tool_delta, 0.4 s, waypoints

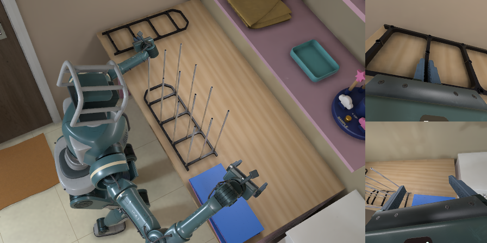R 356 1282 517, 58 57 58, 71 0 -71, 110. L -123 1706 1492, -45 46 77, 87 1 50, 10. Base. Camera 1728, 7 87 49, 100 -8 0

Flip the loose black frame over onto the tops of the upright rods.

R500500500 L526499349451494487490
